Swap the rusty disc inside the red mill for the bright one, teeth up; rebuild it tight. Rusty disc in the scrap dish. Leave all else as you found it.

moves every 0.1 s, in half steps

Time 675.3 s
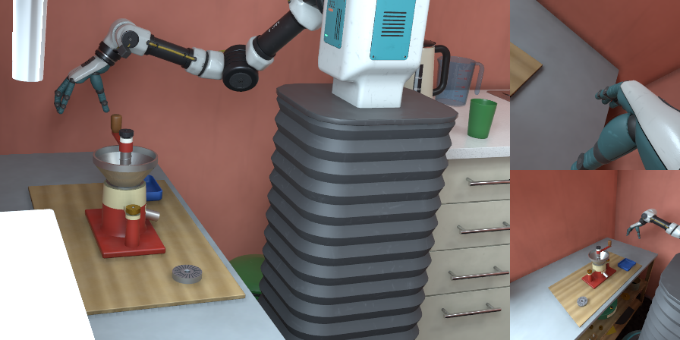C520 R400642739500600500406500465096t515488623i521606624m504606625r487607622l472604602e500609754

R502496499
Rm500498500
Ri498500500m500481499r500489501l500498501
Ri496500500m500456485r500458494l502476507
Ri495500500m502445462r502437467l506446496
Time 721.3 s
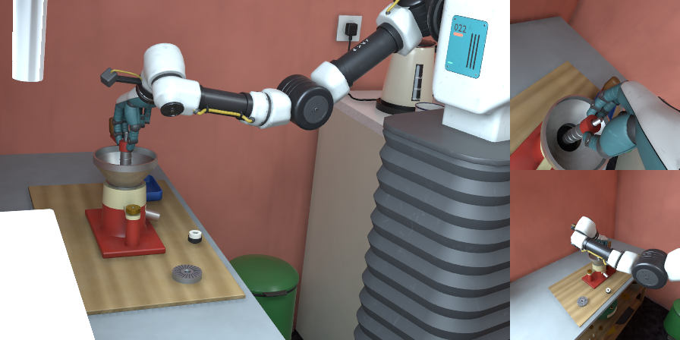C520 R443628633493600506450492586019t515530624i524565625m506564624r490540562l480539556e533599636

Rl500500498
Rr500500497l500500498
hold
Ri498490497r500501497l500501498
R503490501
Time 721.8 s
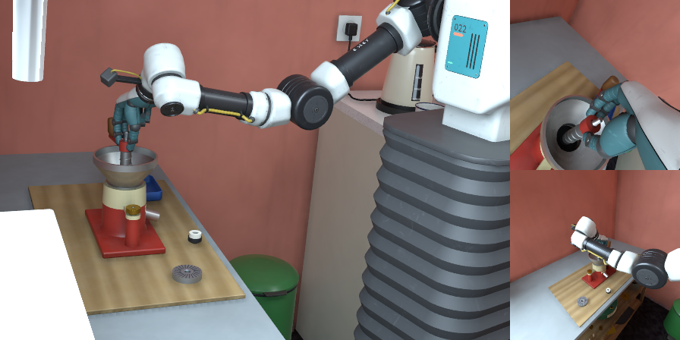C520 R443628633493600506450492586019t514530624i524564625m506564624r491540558l479539553e533599636

R503476501
R503460501r499501499l500501499
R503446501
R502440499
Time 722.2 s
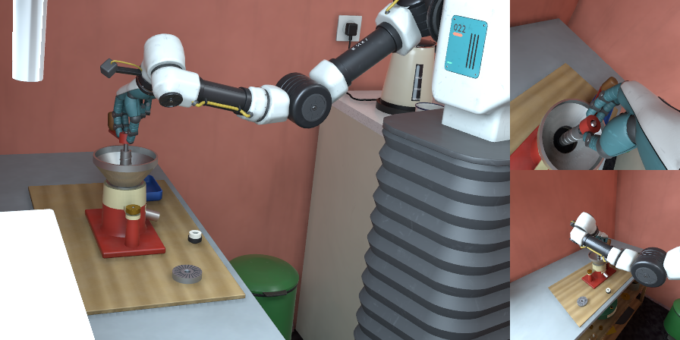C520 R443622633493600506450492586019t514530624i524565625m506564625r490541557l479541552e532598636

R502442499t503518494r500501499l500501499
R510450502
R524466509
R544494522500496500500
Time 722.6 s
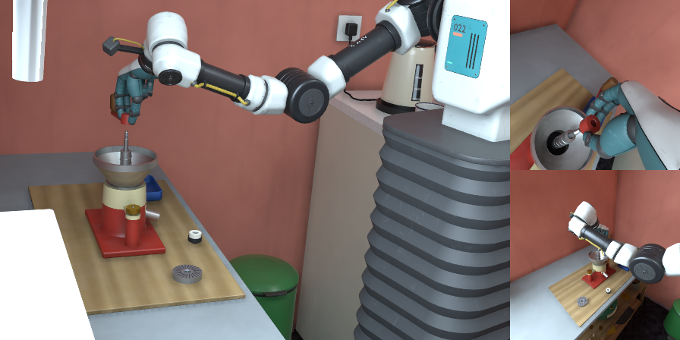C520 R445613634493600505450492586019t515530624i524565625m506564625r490542556l478542551e531596636

R568524536500494500500
R581552546500494500500
R581572546503494501500
R569584538503494501500
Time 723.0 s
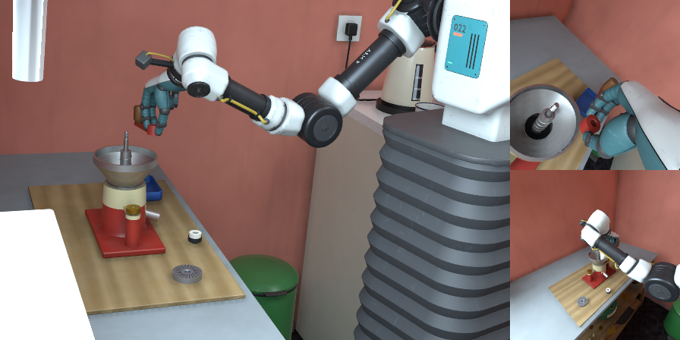C520 R459622642492600505446492584019t515530624i524565625m506564625r490542556l478542551e542613646

R559594531502494499500
R550604524500494500500
R539608520500494500500i498488496r500501500
R533612516500494500500
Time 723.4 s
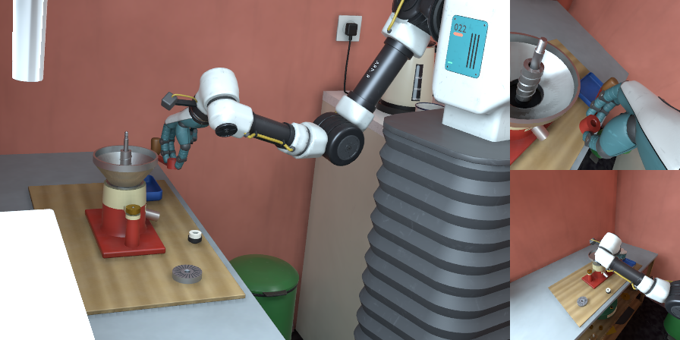C520 R468643648492600505443492582019t515530624i524565625m506564625r490542556l478542551e556624655

R528612514502494499500
R524610511500494500500
R522602510500494500500
R517580508
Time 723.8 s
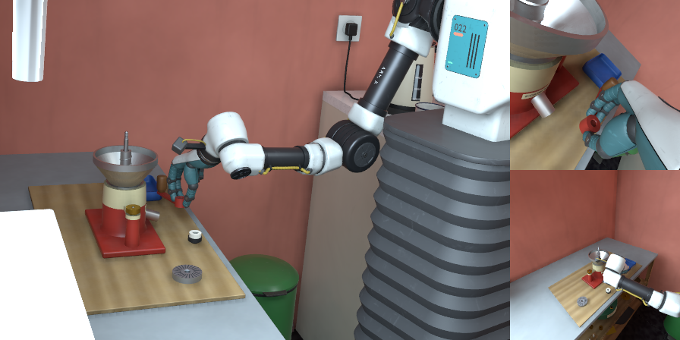C520 R473666651493600504439492579019t515530624i524565625m506564625r490543556l478542551e566628661

R511554504501498502500
R506528499
R504514498
R502506499
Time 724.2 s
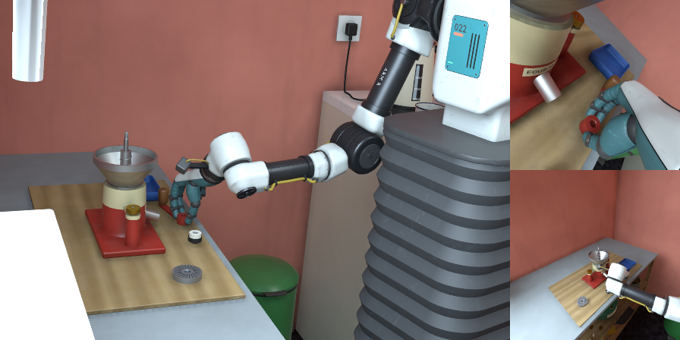C520 R474674651492600505439491579019t515530624i524564625m506563624r490543556l478542551e568629661

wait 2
Rt501509497i499495498m500497499
Rt500501500i499500500m500499500
Rt500498500i500502500m500502500
Rt500496500i500505500m500505500
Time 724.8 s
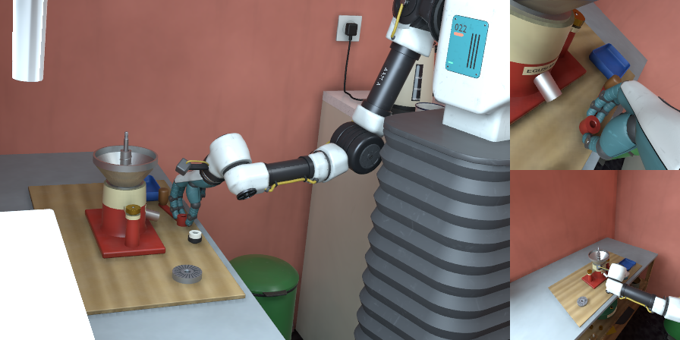C520 R474675651492600505439491579022t514527624i524565625m506564624r490543556l478542551e568629661

Rt500491500i500510501m500510501r500499502l500499501
Ri500511500m500512501r500498504l501497503
Ri500510500m500511501r500499503l501498505
Rt501498500i500505500m500508501r500499507l500499503
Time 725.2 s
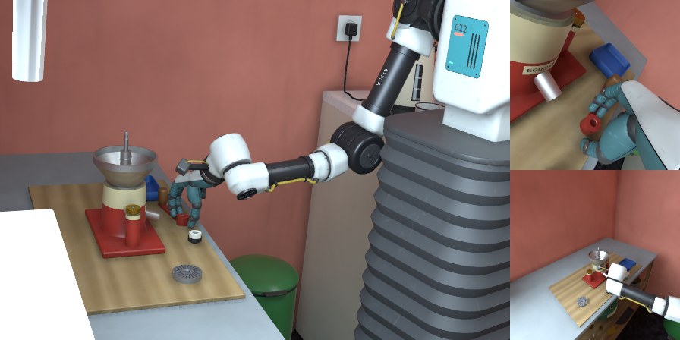C520 R474675651492600505439491579042t514519624i524577625m506576624r490541560l479539555e568629661

R502498499i500499500m500506501r500499505l500500502
Rr500499505l500501503
R502490499t500487500i500510500m500517500
R502474499t500475500i500523500m500532498l500500503
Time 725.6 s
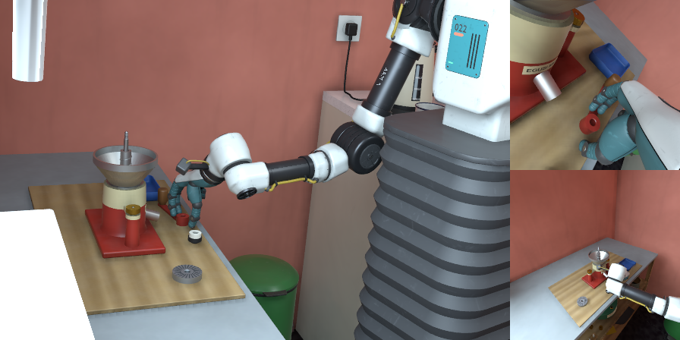C520 R474674651492600505439491579057t515513624i524582625m506587625r490540565l478540558e568629661

R498444501500496500500t500471499i500526500m500531498
R494412501500490500500m500514499
R488392503499482498500i500508498m500501501
R482388508499472498500m500496501
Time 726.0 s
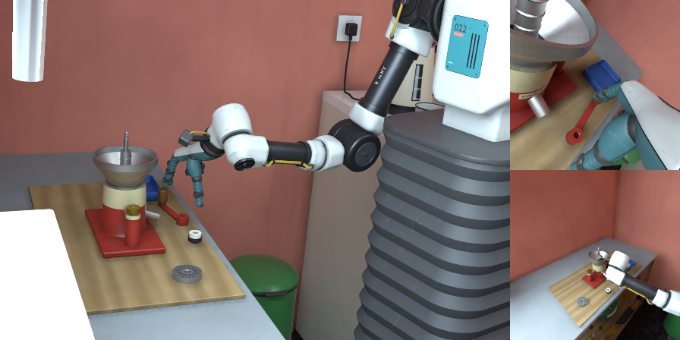C520 R472657652492600504432492573096t515488623i524603625m506608625r490540566l478539559e566629663

R475396508498464496500
R471406508498460496500
R468416503498460496500
R467424495499460498500
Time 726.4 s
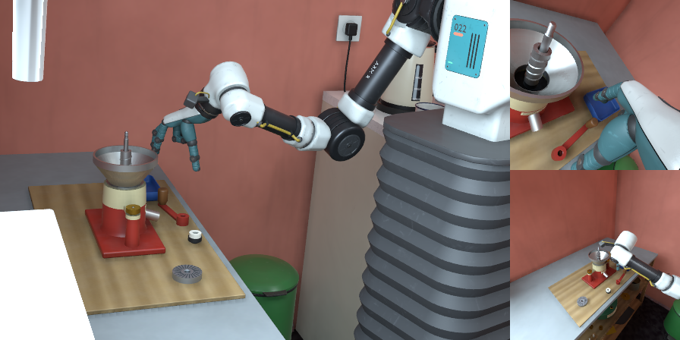C520 R466639653494600501415495552096t515488623i524601626m506607625r490540566l478539559e558625671

R464430487501460497500
R462436477501458497500
R461440469498460496500
R457446462498460496500
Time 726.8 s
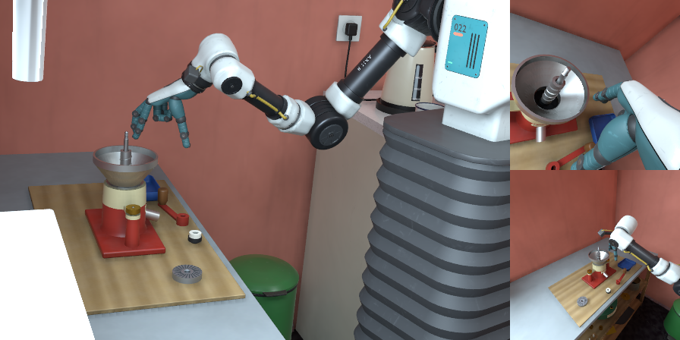C520 R458627648497600499403497526096t515488623i524601626m506607625r490540566l478539559e548620673

R455450456501460497500
R455454450501458497500
R454458444501460497500
R455462441501462497500
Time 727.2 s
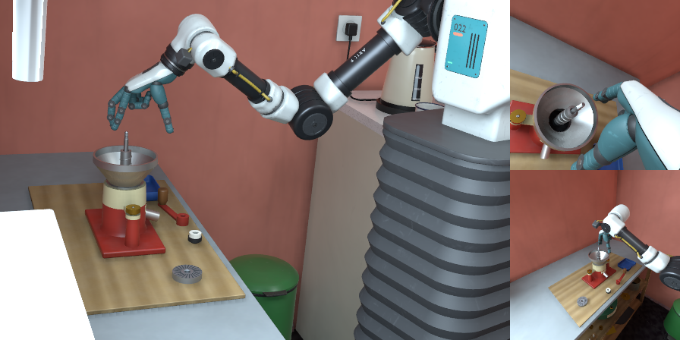C520 R449619638499600500400499497096t515488623i524601626m506607625r490540566l478539559e538613666

R462470447500468500500
R472478460500476500500
R486486478500486500500
R496490491
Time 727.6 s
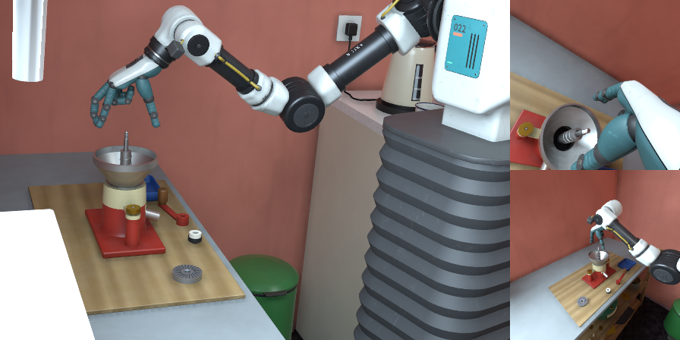C520 R443616631500600500402500483096t515488623i524601626m506607625r490540566l478539559e533607659

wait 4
R504496500
hold
hold
hold
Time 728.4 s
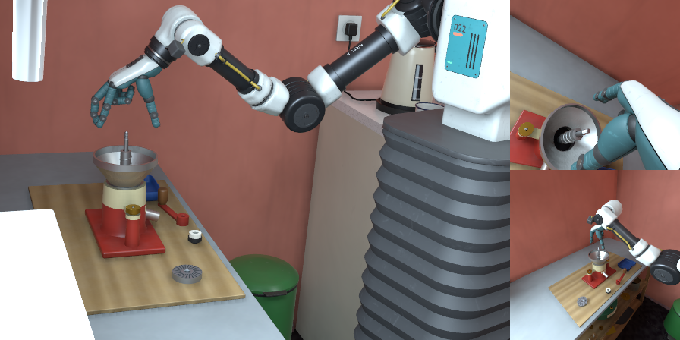C520 R443616631500600500402500483096t515488623i524601626m506607625r490540566l478539559e533607659

hold
Rt500499500i500506498
Rt500494498i499512496m500503499r500500504l501500501
Rt497486493i499520490m499511494r498507526l501499515
Rt500480487i498522485m498519488r496539547l498516539
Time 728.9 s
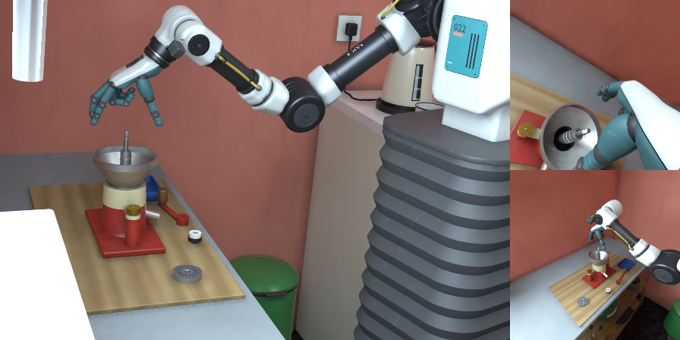C520 R443616631500600500402500483096t514478619i523616619m506613621r488541582l479537568e533607659

Rt499482486i498517486m498515489r496578538l492557541
Rt503489489m499513489r499582513l488581513
Rt501495495r500553493l493568486
Rl498531483
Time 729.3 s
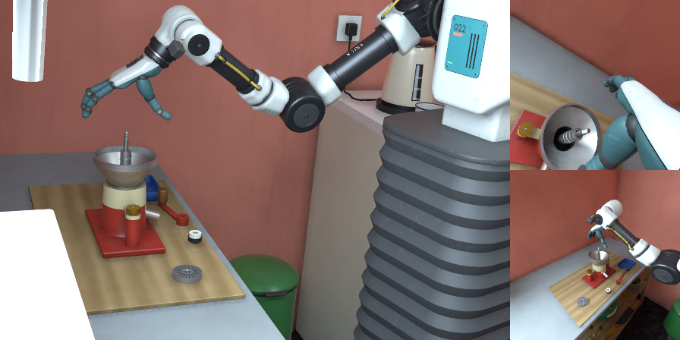C520 R443616631500600500402500483096t515464607i521629607m504629609r488626608l469618591e533607659

Rr500507495l501510491
R504502498l500504495
R504512498l500503496
R504532498500498500500
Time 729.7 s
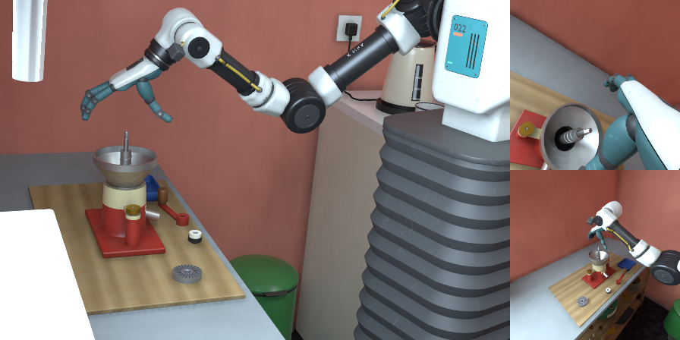C520 R443618631500600500402500483096t515463607i521629607m504630608r487631604l470623586e533607659

R502552499
R504564498
R504558498
R504550498
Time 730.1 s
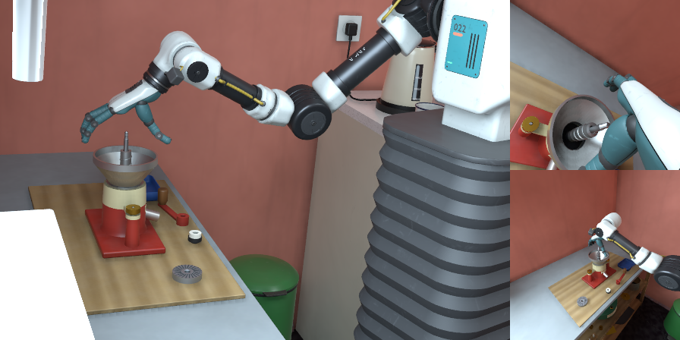C520 R443630631500600500402500482096t515463607i521629607m504630608r487631604l470623585e537611660

R502540499
R503534501
R503524501
R503514501
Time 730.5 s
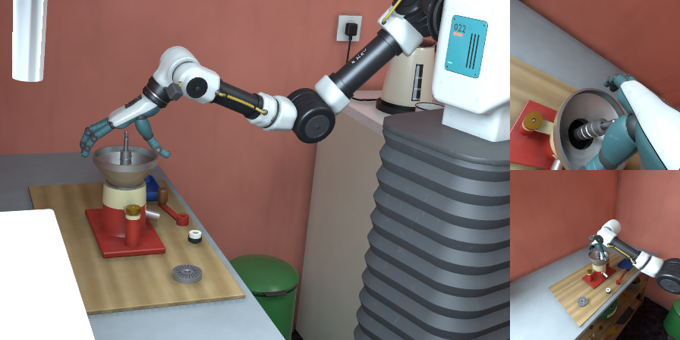C520 R443637631500600500402500482096t515463607i521629607m504630608r487631604l470624585e539613661

R504506498
hold
hold
Rt500507506i500489509m500490509r500489509l502490510
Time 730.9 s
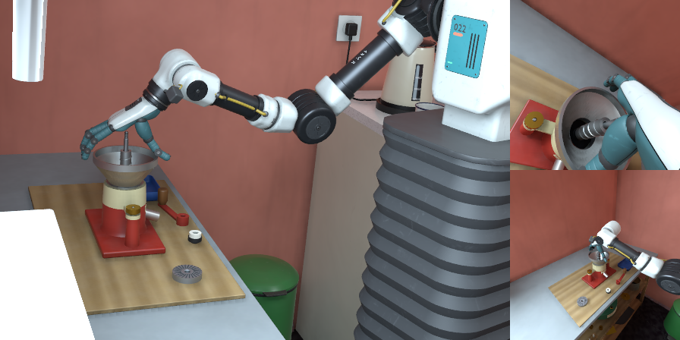C520 R443638631500600500402500482096t515464607i521629608m504630608r487631605l470624585e539613661

Rt500512509i500488510m500488510r500488510l502489511
Ri500487510m500488510r500488510l502488511
Rt500502502i500489507m500487508r500488508
Rt500500499i500497501m500500499r500495503l500501499
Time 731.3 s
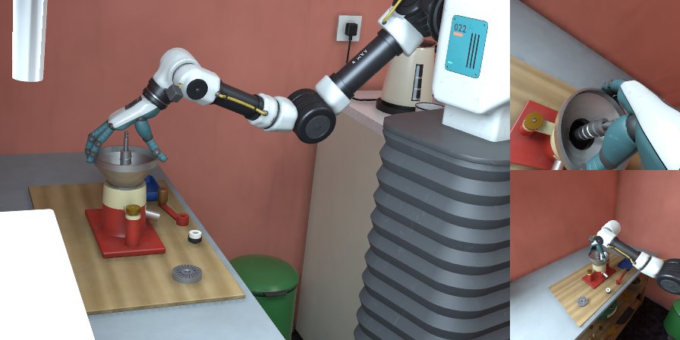C520 R443637631500600500402500482096t515468612i521617618m504617620r487615617l472609599e539613661

R503500501t500502500i500497500r500498501
Rt500507504i500496502m500500499r500499500l499501499
Rt500510507i500496502m500496502r501500500l499499501
Rt499508505i499498501r500499501
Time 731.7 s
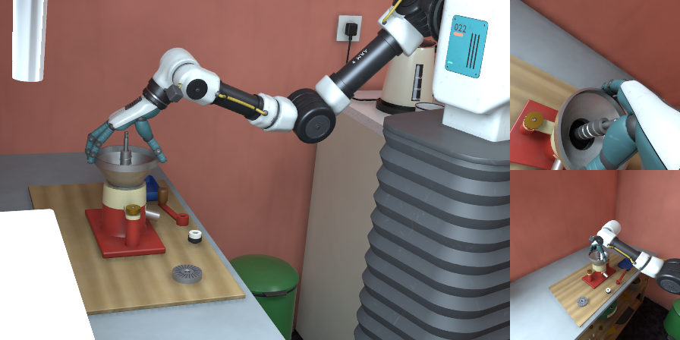C520 R443637631500600500402500482096t517473615i522618617m504618618r487616617l472607600e539613661

Rt498505502i499496502r501497501
Rt497503501i499493503m500495502r501494502
Rt496503501i499492504m500494502
hold
R504498498t496504501i499491504m500493502r501494502
R502488499
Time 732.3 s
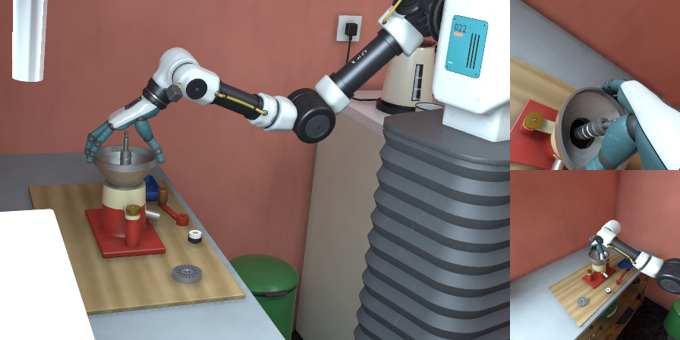C520 R443637631501600500402501482096t517475616i521619617m504619618r487617616l472608600e539613661

R502472499t496505502i499489505m501491503r502493503
R502444499
R504422500t495506502i499488505r502492503
R504408498r502491503
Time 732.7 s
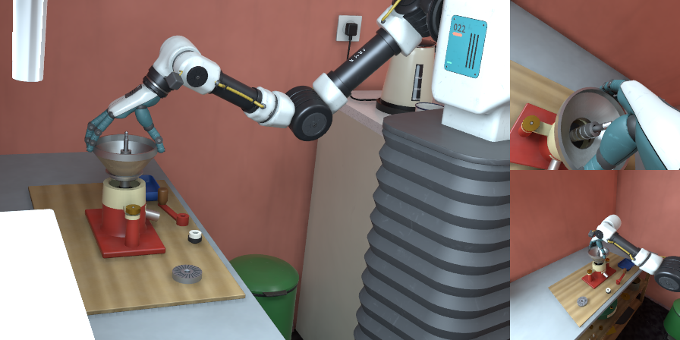C520 R443629631500600500402500482096t517476617i521619617m504619619r487617617l472608600e537611661

R504406498
R502408499t494504501m501490502r502490503
R503408501
R504398505
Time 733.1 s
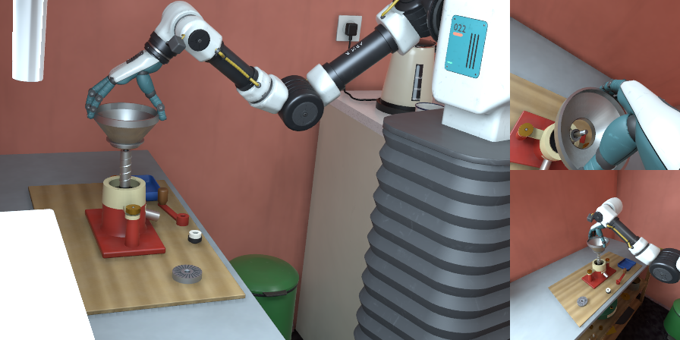C520 R443611631500600500402500482096t516476617i522619617m504619619r487617616l472608600e531605658

R506390508
R508386523
R513392540500502500500
R518406566
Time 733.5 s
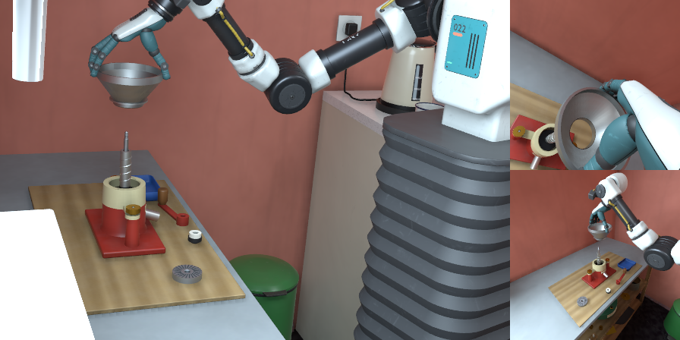C520 R444590635500600500402500482096t516476617i522619617m504619618r487616616l472608600e524595658

R522428586500504500500
R524454603500504500500t495504501m501489503r502489504
R526472611500504500500
R523488610500504500500
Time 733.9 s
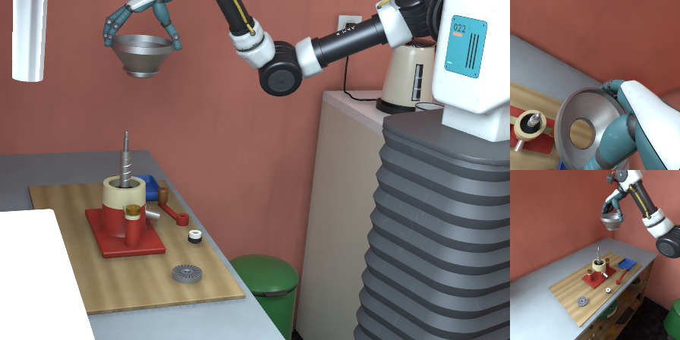C520 R448580655500600500401500485096t516475617i522619617m504619619r487616617l472608600e522591679

R521496604500506500500
R513518592500506500500
R503540579500506500500
R489566555500506500500
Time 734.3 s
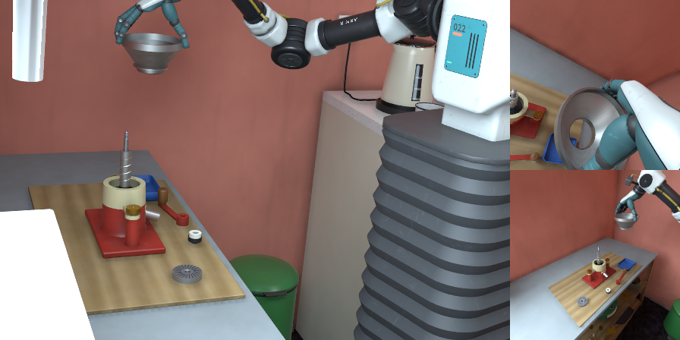C520 R450584674500600500401500489096t516475617i522619617m504619619r487616617l472608600e532581713

R475586528500506500500
R464600507500506500500
R459606491500506500500
R461606484
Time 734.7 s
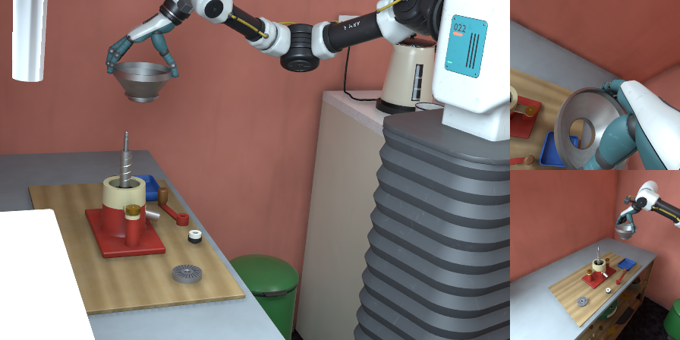C520 R443604678500600499400500493096t516475617i522618617m504619619r487616617l472608600e535588712

R462604482501504502500
R462604483501506502500
R462604483
R462604483503504501500t495504501i498490504m502489503r502489504
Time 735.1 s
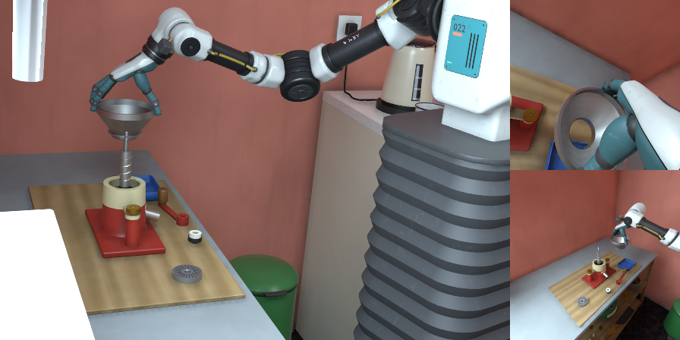C520 R435626675500600499400500496096t516475617i522618617m504619619r487616617l472608600e535600697

R462602483503504501500
R462604482501506502500
R462604483
R467596484501504502500
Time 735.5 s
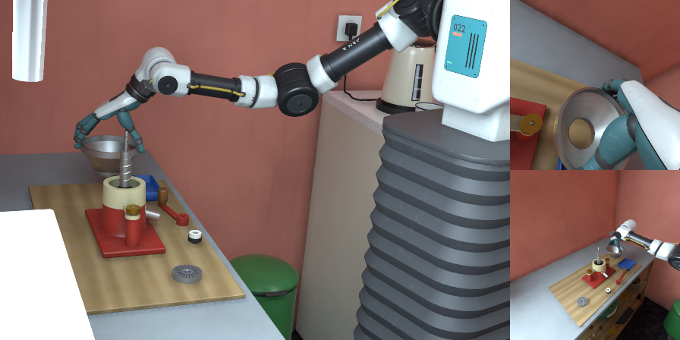C520 R427648672500600499400500499096t517475617i521618617m505619619r487616617l472608600e532604681

R474584485
R484564487501502502500
R492540492
R498518496
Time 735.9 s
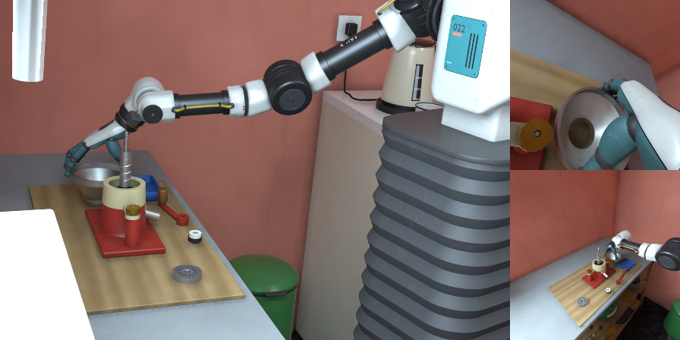C520 R423663670500600499400500501096t517475617i521618617m505618619r487616617l472608600e527600670

R503506497
R506500498
hold
hold
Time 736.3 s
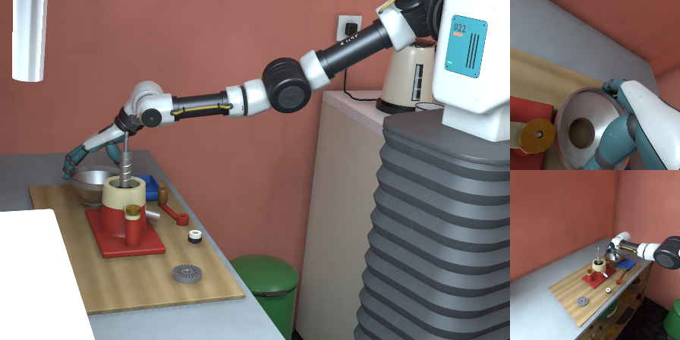C520 R422664670499600500400499501096t517475617i521619617m505619619r487616617l472608600e526599669

R504494498
hold
hold
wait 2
R504496500t495502501i499495502m500494502r501494502
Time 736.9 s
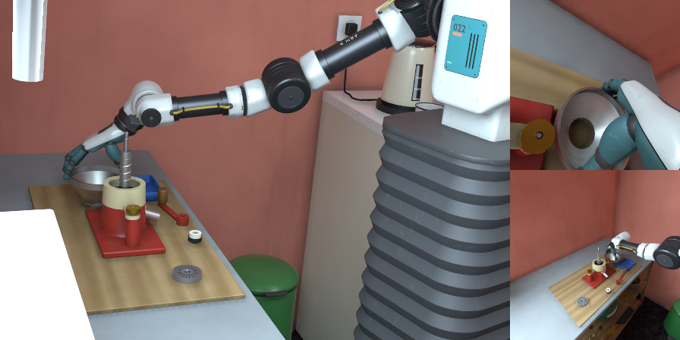C520 R422664670500600500400500501096t517475617i521618617m505619619r487616617l472608600e526599669

Rt500499500i500500501m500500501r500500501
Rt498498498i500502498m500502498r500502498l500502498
Rt501497497i500504497m500504497r500504497l500504497
Rt500493494i500508492m500509491r501510492l499514488
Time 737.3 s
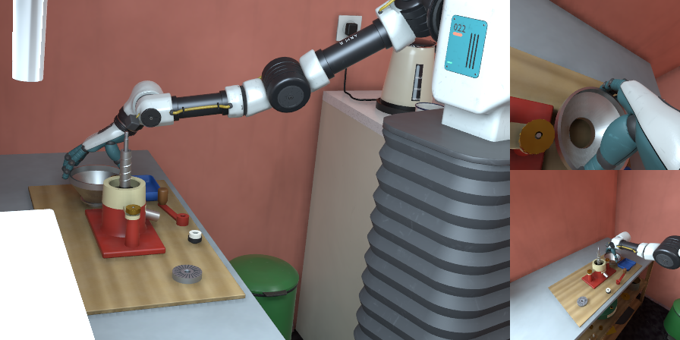C520 R422664670500600500400500501096t517472615i522621615m504621617r487619615l472608600e526598669

Rt497490488i499511489m500511489r501514487l498517484
Rt498493492i499507493m500507493r500510490l498513487
Rr500505495
Rt501499500i500500501r500501500
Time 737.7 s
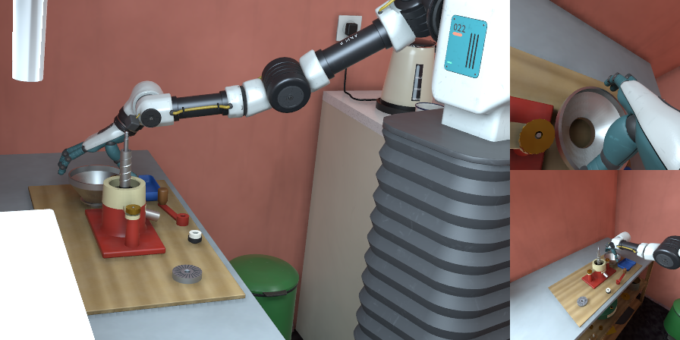C520 R422664670500600500400500501096t515463605i521631606m504631608r487631604l470624584e526598669

Ri500499501
R506492499
R506484498r500499500
R506474498
